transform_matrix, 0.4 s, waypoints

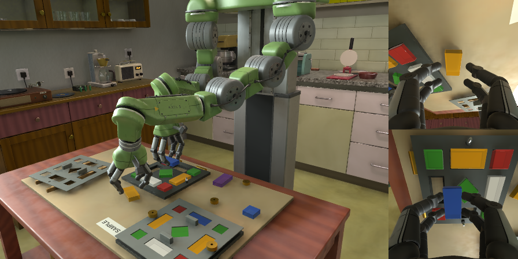R 439 -66 65, 1 0 -100, 100 2 1, 30, tips 18 -24 146, 18 22 146, -18 22 146, -18 -24 146. L 623 -45 53, -12 -32 -94, 93 -36 0, 46, tips 19 31 147, 18 -31 146, -18 -30 146, -18 30 146. Base. Camera 1101 660 480, -71 -64 -30, -66 75 -3
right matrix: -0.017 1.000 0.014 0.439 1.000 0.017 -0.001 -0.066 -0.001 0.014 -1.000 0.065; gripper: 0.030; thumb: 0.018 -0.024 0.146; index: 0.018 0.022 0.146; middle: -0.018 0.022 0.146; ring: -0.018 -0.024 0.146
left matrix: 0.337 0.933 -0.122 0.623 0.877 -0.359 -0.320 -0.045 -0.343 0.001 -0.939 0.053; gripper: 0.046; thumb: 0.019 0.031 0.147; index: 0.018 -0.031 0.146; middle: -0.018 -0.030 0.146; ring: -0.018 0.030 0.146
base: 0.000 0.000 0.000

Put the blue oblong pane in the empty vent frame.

right matrix: 0.001 1.000 0.005 0.401 1.000 -0.001 0.001 -0.050 0.001 0.005 -1.000 0.052; gripper: 0.015; thumb: 0.018 -0.015 0.143; index: 0.018 0.009 0.141; middle: -0.018 0.008 0.141; ring: -0.018 -0.009 0.141
left matrix: 0.336 0.934 -0.119 0.622 0.878 -0.357 -0.320 -0.045 -0.342 0.003 -0.940 0.052; index: 0.018 -0.031 0.147
base: 0.000 -0.001 0.000
